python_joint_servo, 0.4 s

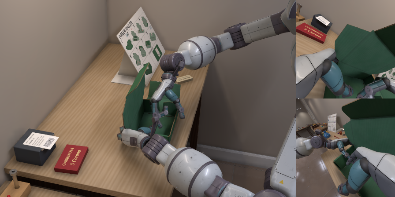R joints 69 39 -66 107 84 -51 31, 564 64 85, -54 47 -69, 77 61 -18, 53, tips 21 8 153, 21 109 155, 9 54 93. L joints 37 47 -34 104 78 -28 51, 679 127 58, 2 -93 -37, -97 -10 20, 81, tips 20 -7 153, 30 -109 154, 6 -108 154. Torso joints 479. Base. Camera 327 1342 1028, 21 -81 -54, -97 -26 1
right.servo_j([1.206, 0.688, -1.153, 1.863, 1.467, -0.896, 0.546])
right.gripper.move(0.053)
right.move_thumb(0.021, 0.008, 0.153)
right.move_index(0.021, 0.109, 0.155)
right.move_middle(0.009, 0.054, 0.093)
left.servo_j([0.652, 0.816, -0.590, 1.812, 1.362, -0.482, 0.893])
left.gripper.move(0.081)
left.move_thumb(0.020, -0.007, 0.153)
left.move_index(0.030, -0.109, 0.154)
left.move_middle(0.006, -0.108, 0.154)
torso.move(0.479)
base.move(0.000, 0.000, 0.000)

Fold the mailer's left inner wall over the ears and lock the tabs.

right.servo_j([1.303, 0.673, -1.209, 1.965, 1.280, -0.892, 0.303])
right.move_thumb(0.020, 0.008, 0.153)
right.move_index(0.022, 0.109, 0.155)
left.servo_j([0.632, 0.804, -0.590, 1.800, 1.404, -0.439, 0.817])
left.gripper.move(0.082)
left.move_thumb(0.013, -0.006, 0.153)
left.move_index(0.029, -0.108, 0.155)
left.move_middle(0.005, -0.109, 0.154)
